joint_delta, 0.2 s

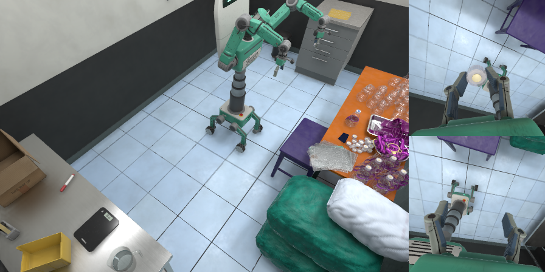R joints 169 -9 12 102 7 -66 11, 430 -157 433, 0 0 -100, 0 -100 0, 100. L joints 157 45 21 93 -50 -81 52, 481 468 393, 0 0 -100, 57 -82 0, 37. Torso joints 283. Base. Camera 1009 -1756 1602, -41 49 -77, 78 62 -2

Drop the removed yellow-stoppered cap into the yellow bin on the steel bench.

R496499500496500498500500 L495499501496501500498463 B470488501
